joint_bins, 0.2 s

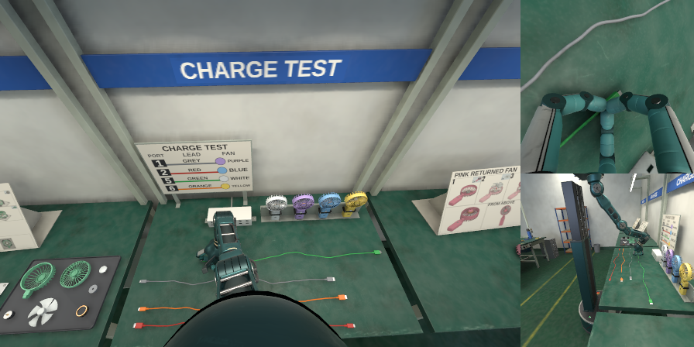R joints -14 28 42 15 -101 -26, 433 197 4, 1 52 -85, 87 42 27, 2, tips 0 -10 137, 6 4 135, -9 5 136. Torso joints 792. Base. Head -3 48. Camera 108 -5 886, 67 -4 -74, -6 -100 0

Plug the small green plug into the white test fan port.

128 124 138 129 122 131 0 128 132 124 123 126 123 133 125 123 128 128 128 128 128 128
